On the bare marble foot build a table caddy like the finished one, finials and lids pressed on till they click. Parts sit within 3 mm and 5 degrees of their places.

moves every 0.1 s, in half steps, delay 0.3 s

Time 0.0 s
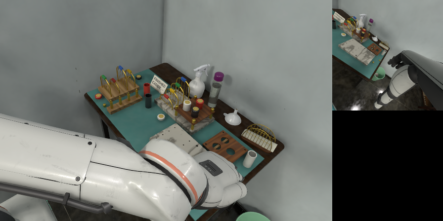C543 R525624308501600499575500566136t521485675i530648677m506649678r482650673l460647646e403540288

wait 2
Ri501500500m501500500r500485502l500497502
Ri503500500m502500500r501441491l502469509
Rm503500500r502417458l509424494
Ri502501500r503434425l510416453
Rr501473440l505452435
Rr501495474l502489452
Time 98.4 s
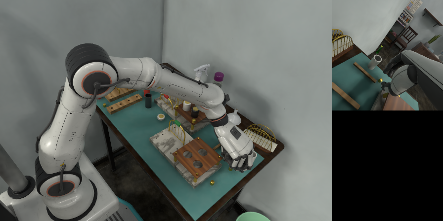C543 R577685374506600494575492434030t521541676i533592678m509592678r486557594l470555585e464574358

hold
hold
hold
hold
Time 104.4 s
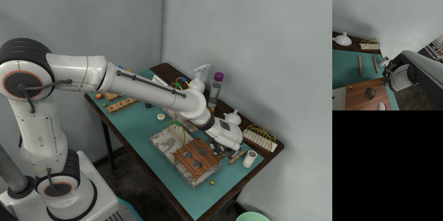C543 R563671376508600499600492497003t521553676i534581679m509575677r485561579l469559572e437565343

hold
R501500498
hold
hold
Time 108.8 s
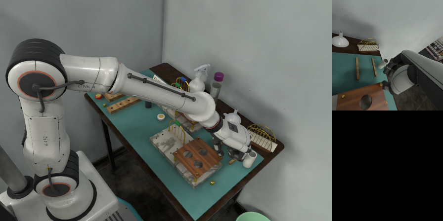C543 R569671376507600500600493498025t521545675i533592678m509591678r486557594l469555585e443565345

R501488498t501495501
Rt500499500
R498498499498500499500t499502499
Rt499503499
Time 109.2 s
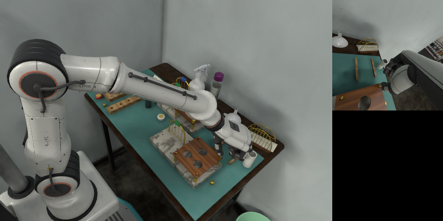C543 R570670375507600499600493497032t522538678i533592678m509591678r486557594l469555585e443566345

hold
R500496500
R498486499500498500500t500501500
R497478495500494500500
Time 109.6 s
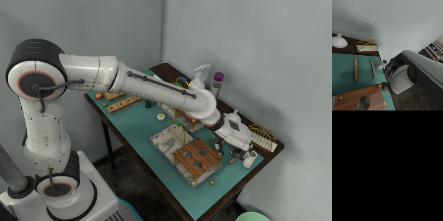C543 R570670375508600498600492497030t521540677i533592678m509591678r486557594l469555585e442565345

R490480487500486500500
R483490479502480501500
R481498475502476501500
R481504475500474500500
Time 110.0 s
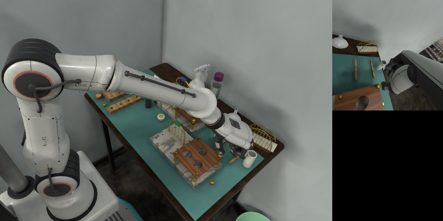C543 R569666374508600499600492502029t521541677i533592678m509591678r486557594l469555585e440565344

R481506475500474500500
R481508475500474500500
R483510474502474501500
R481512475502474501500
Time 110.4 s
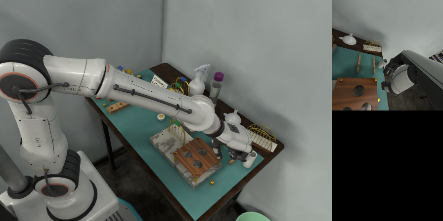C543 R565667369508600500597493521029t521541677i533592678m509591678r486557594l469555585e436564342

R480516474500472500500
R478520473499470502500
R478528470500468503500
R479538468502466501500
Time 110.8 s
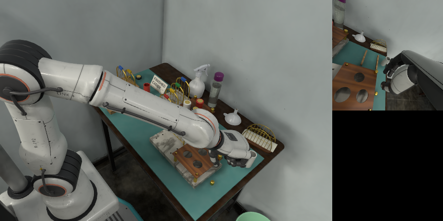C543 R561670364507600501591493540029t521541677i533592678m509591678r486557594l469555585e436564341

R481548475500472500500
R488556486500484500500
R495554493
R497542498
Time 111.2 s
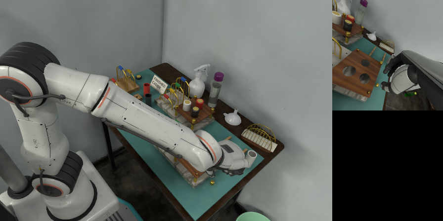C543 R557678358507600503580493560029t521541677i533592678m509591678r486557594l469555585e441565340

R497524500
hold
hold
hold
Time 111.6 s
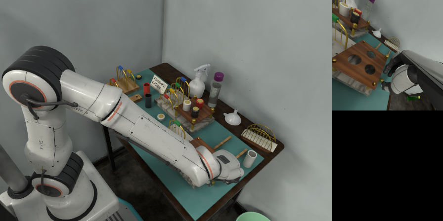C543 R556687357506600503578493562029t521541677i533592678m509591678r486557594l469555585e446566339

hold
hold
hold
hold
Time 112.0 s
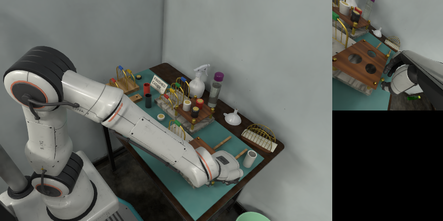C543 R556687357506600503578493562029t521541677i533592678m509591678r486557594l469555585e446566339

hold
hold
hold
R500506500500498500500t500501500i500499500
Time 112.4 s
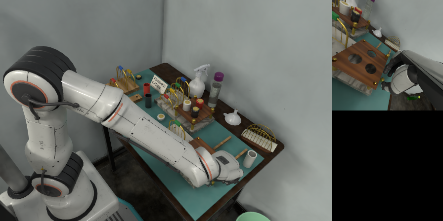C543 R556687357506600503578493562029t521541677i533592678m509591678r486557594l469555585e446566339

R500516500t500505499i500498500m500498499r500500499l501500499
R500524500t500503500m500498500r499500500l501500500
R498526499t500502500m500499500r499500500
R498516499t501506498i500497499m500497499r500500498l500501498
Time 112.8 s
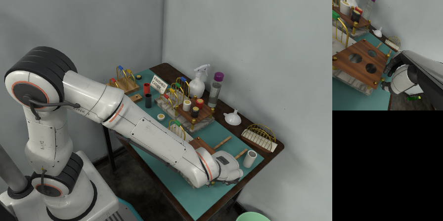C543 R557689357506600503578493562026t521543677i533591678m509591678r486557594l470555584e448566339

Rt500501500i500499500m500499500r501500500l500501500
R499498502498500499500t500504499i500498499m500498499r500500499l500500499
Rt499498501i500500501m500499501r500500501l501500501
Rt500502501i500497501m500496501r500500501
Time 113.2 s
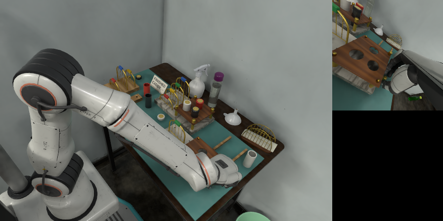C543 R557692357506600503578493562019t522548676i533588677m509588677r486557592l470556583e450567339

R498500499t500502501
Rt500504500i500494500m500495500
Rt500505500i500493500m500494500
Rt500505500i500493500m500494500
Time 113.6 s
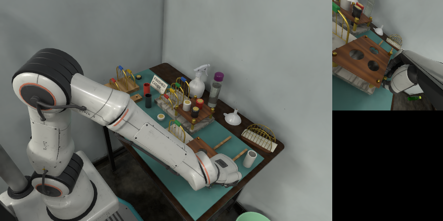C543 R557692357506600502578493562015t521549677i533586679m509585678r486557594l470556584e450567339

Rt500499500i500499500m500494500
Ri500500499m500494500
Rt501507498i499494498m500499499
Rt501513497i499492498m500499498r500500496l500500497
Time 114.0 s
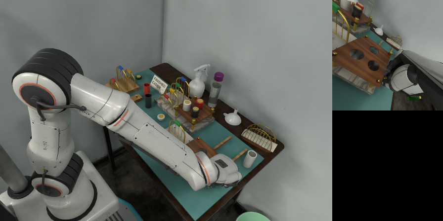C543 R557692357506600502578493562007t521551677i534581679m509578678r486557594l470556584e450567339

Rt501513497l501500496
Rm500497498r500500496
Rt502509497i498492497r500500496l501501496
Rr500500496
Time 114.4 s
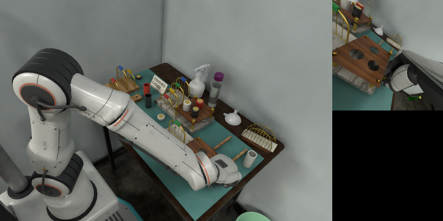C543 R557692357506600502578493562004t520553677i535580679m509577678r486557590l470556581e450567339

Rr500501496l500501497
Rt503510497i498493498r500501496l500501497
hold
Rr499501496l500501497
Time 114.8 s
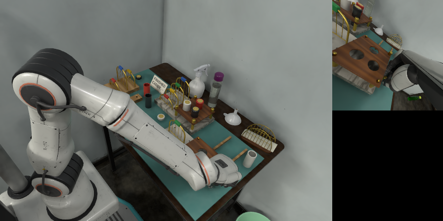C543 R557692357506600502578493562004t520553676i534580679m509576677r486557586l470557577e450567339

hold
hold
R500484500m499498499r500502499l500501499
R500464500
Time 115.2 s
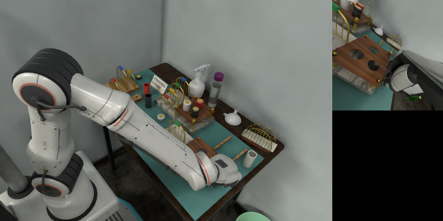C543 R557692357506600502578493562004t520553676i534580679m509576677r486558581l469558574e450567339

R500440500
R497424500500498500500t504509497i498492497r499502499
R491418498500492500500t504511497i498491497
R483420499502486501500t504512497m500497499
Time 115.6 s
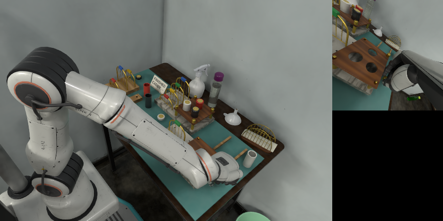C543 R557685357507600503578493562004t520553676i534580679m508576677r486560580l469559573e445566339

R473438499502476501500t504513497i498490497
R464460497499466502500t504513496
R460476496499462502500i497489496
R460484499500464503500
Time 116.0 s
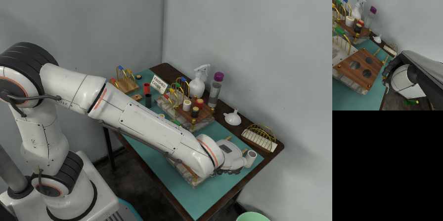C543 R553669357507600503571493570003t520554677i535580679m508576677r485561580l469560573e437565340

R461492498500466503500
R466498498500468503500
R471508498502474504500
R478518498502480504500
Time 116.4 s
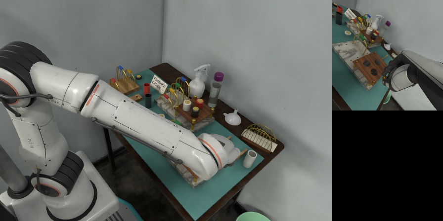C543 R545666357506600504550494587002t520554676i534580679m508575677r485561580l469560573e435564340

R488524499500490503500
R497522500t504510497m501500500
R499514502t504508498i498490497
hold
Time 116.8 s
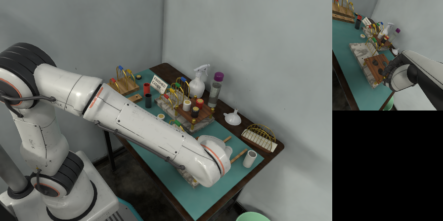C543 R540669356504600505537494593002t520554676i534580679m508575677r485561580l469560573e438565339

hold
Rt503510497m500501500
hold
hold
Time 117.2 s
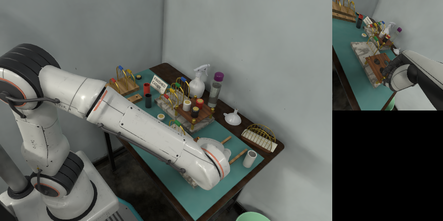C543 R540671356504600505537494593003t521553677i535580679m509575677r485561580l469560573e439565339

hold
hold
R500502500
R500506500
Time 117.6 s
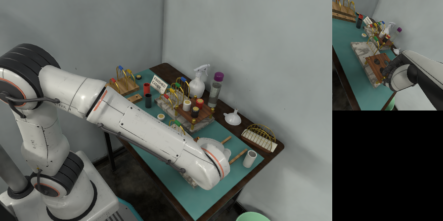C543 R540671356504600505537494593003t521554676i535580679m509576677r485561580l469560573e439565339

R499508502t504510497i497489496
R499508502
R499506502
R500504500t504511497m500500501
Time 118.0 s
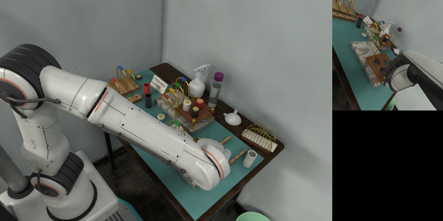C543 R540672356504600505537494593003t521554676i535580679m509576677r485561580l469560573e440565339

R500504500
R498504499m500499500
R497508500i497489496
R499510502t505512497
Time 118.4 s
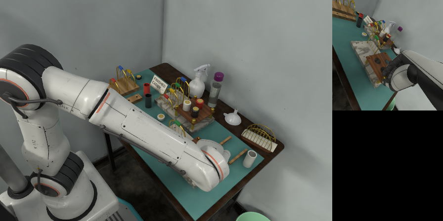C543 R540673357504600505537494593003t521554677i535580679m509576678r485561580l469560573e440565338

R500506500
hold
R498500499
hold
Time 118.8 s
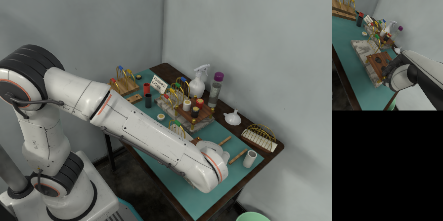C543 R540675357504600505537494593003t521553677i535580679m509576677r485561580l469560573e441565338

hold
hold
hold
hold
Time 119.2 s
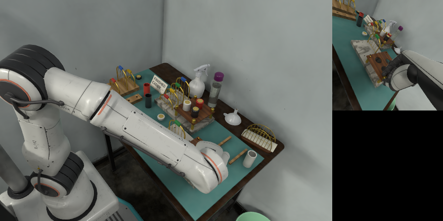C543 R540675356504600505537494593003t521554677i535580679m509576677r485561580l469560573e441565338

R500502500
hold
Rt504512496
Rt504513495i497488495
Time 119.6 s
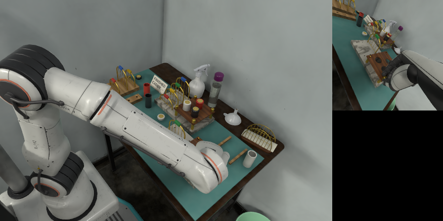C543 R540675356504600505537494593003t521554677i535580679m509575677r485561580l469560573e441565338

Rt502507498i498494498
R497498500t500500501i500500501
R499498502t500499500i500501500m500501500
R500498503t500499500i500501499m500502500
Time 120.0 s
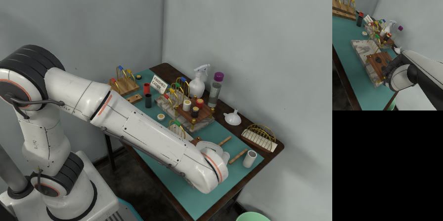C543 R540675356504600505537494593003t521554676i535580679m509575677r485561580l469560573e441565338

R502496504t500498499i500502499m500503500
R502488504t500497500i500502500m500504500
R504482508t501492500i499507500m500510501r500497504l501498503
R506478515t501490500i499509500m500513501r501495505l500498504
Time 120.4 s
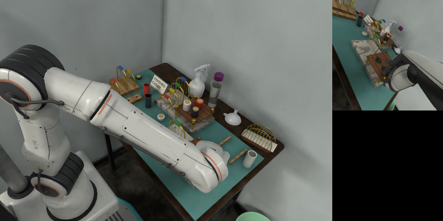C543 R540675357504600505537494593008t521551677i535583679m509577677r485561580l469560573e441565338

R508482522t500493499i499507499r500498508l501497507
R511490524t500497500r500500505l501499505
R511498521r500499504l500500504
R504502511r500500503l500500502
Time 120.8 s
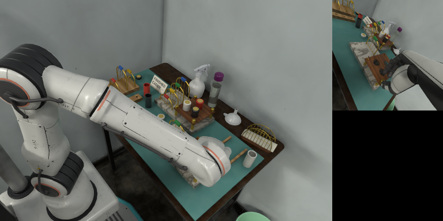C543 R541671360504600505537494593028t521541677i534591679m509590678r486557586l469557577e440565339

R499506504i500499500r500500503l500500502
R497510500t500501500r500500503l501500502
R497518500r500500503l501500502
R496524499
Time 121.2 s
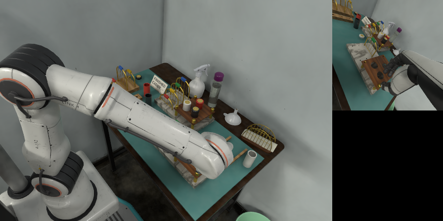C543 R543671363504600505537494593030t521541677i534592678m509591678r486557591l469556582e441565339

R496526499503498500500l501499501
R496532499
R497536500
R496538502503500500500
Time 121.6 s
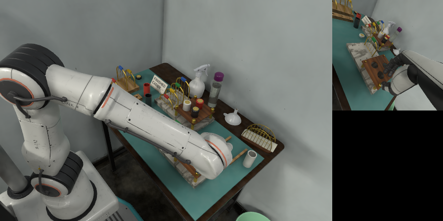C543 R543672363504600504537495593028t521542676i534591678m509591678r486557593l470556584e442565339

R498522503
R498512506t501500501
R501500506
R502488504t502500501
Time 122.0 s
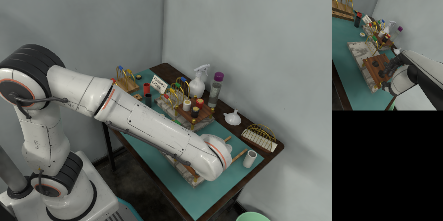C543 R543673362504600504537495593028t520542676i534591678m509592678r486557594l470556584e442565339

R502486501
R500490500t502502499
Rt500501499
hold
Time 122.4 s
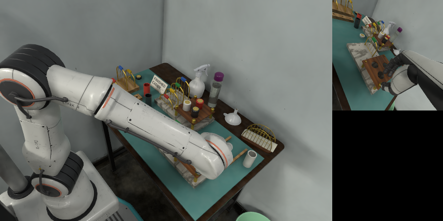C543 R543671363504600505536494593029t522540677i534591678m509592678r486557594l470556584e441565339

hold
R493490505500498500500
R489480511500494500500
R476480524500488500500
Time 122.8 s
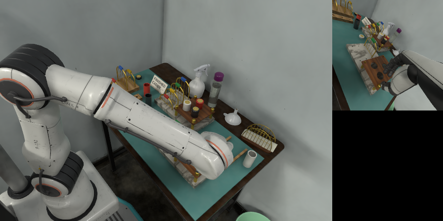C543 R543670363504600505537493593028t522541676i534591678m509592678r486557594l470556584e441565339

R462490536500480500500
R445496548500472500500
R432498561499466502500
R428500566499464502500
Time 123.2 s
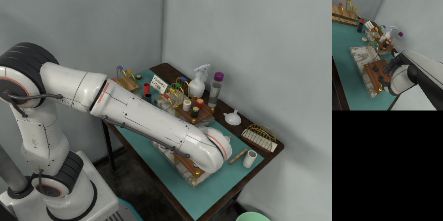C543 R538667368504600506528494596028t522541676i534591678m509592678r486557594l470556584e438565340

R431502565502464501500
R431502565503464502500
R427504567502464504500
R427504567500464503500
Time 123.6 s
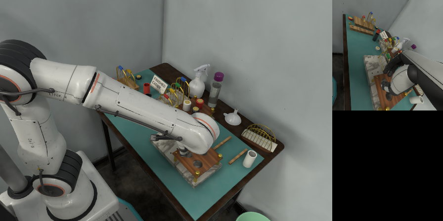C543 R523667381503600505503495600028t522541676i534591678m509592678r486557594l470556584e432564341

R427506567500462503500
R430506567502464501500
R430506567503464502500
R428506566502464504500
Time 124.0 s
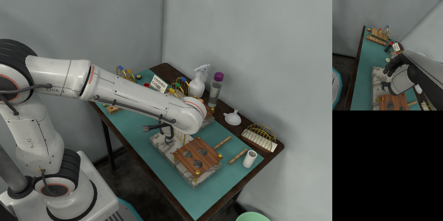C543 R508668396501600505475495597028t522541676i534591678m509592678r486557594l470556584e429564341

R427508567502464504500
R430508567502464501500
R428508566502462501500
R427508567502462504500
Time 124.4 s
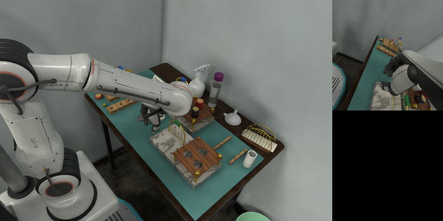C543 R492670410499600504450496587028t522541676i534591678m509592678r486557594l470556584e430564342

R427508567502464504500
R431510565503466502500
R431510565503466502500
R430512567503464502500
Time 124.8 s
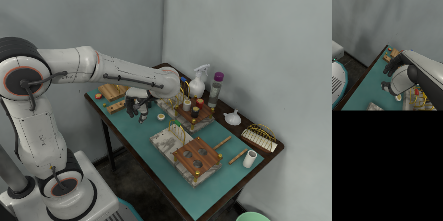C543 R477672425497600503428496569029t522541676i534591678m509592678r486557594l470556584e434564346

R430512567503464502500
R427514567500464503500
R428514566500464503500
R430516567503464502500
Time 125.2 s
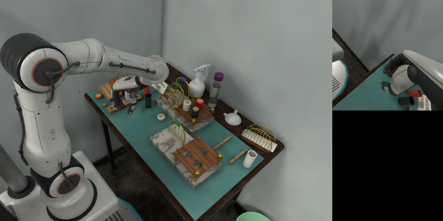C543 R461675439496600502412496548028t522541676i534591678m509592678r486557594l470556584e439566354

R431518565503466502500
R433522562503468502500
R436524559502468504500
R449530546502474501500
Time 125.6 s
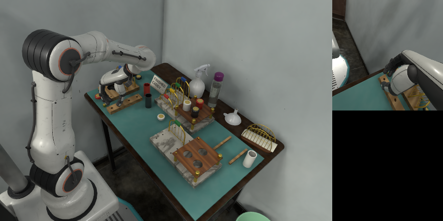C543 R446678454496600500403496522028t522541676i534591678m509592678r486557594l470556584e442570369

R467532530502484501500
R483530515503492502500
R496522505
R501512498
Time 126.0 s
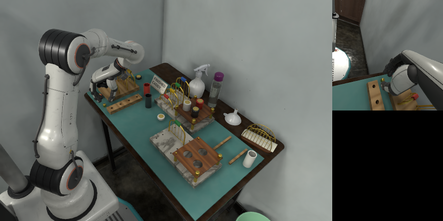C543 R435684464495600498400495503028t522541676i534591678m509592678r486557594l470556584e442576382

hold
hold
hold
hold
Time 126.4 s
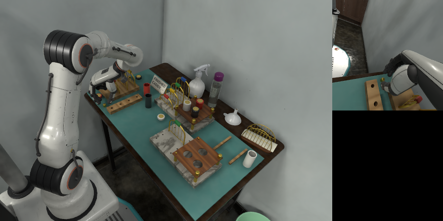C543 R434688465494600499400494502028t522541676i534591678m509592678r486557594l470556584e443577384

hold
R501496496
hold
hold
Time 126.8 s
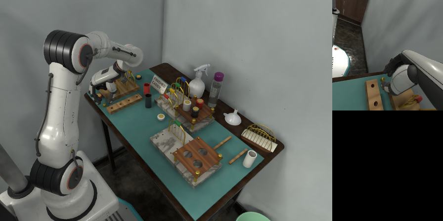C543 R434688465494600500400494502028t522541676i534591678m509592678r486557594l470556584e443577384

hold
hold
hold
hold
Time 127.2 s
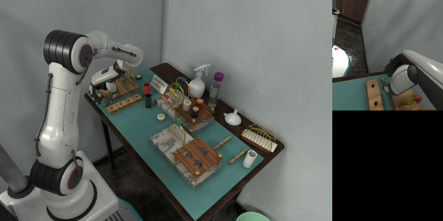C543 R434688465494600500400494502028t522541676i534591678m509592678r486557594l470556584e443576384

R500506500m500499500
R498514503502500501500t500504499i500498499m500498499r500501499
R498522503t499502500i500498500m500497500r500501500
R498522499t500501500i500499500m500499500
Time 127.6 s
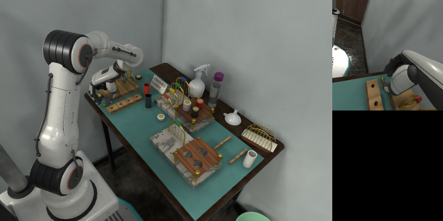C543 R434688465494600500400494502028t522541676i534591678m509591678r486557594l470556584e443577384

R500514497t500504499i500498500m500497499r500500498l500500498
Rt500499500i500501500m500499500r500500501l500500501
Rt500503500i500499500m500498500r500500499l501500500
Rt500505499i499497499m500497499r500500496l500501497
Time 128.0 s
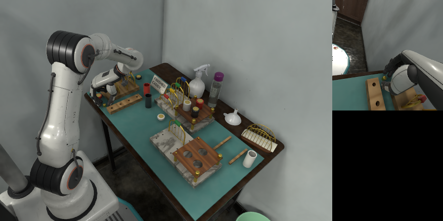C543 R434693465493600500400493502023t522544676i534589678m509589678r486557593l470556584e444578386

R500500497t501509498i499495499m500495498l501500496
Rt501509498i499495499m500495499r500500496l501501496
Rm500497499r500500496l501501497
Rt499492502i501504501m500499502r500500505l500499505
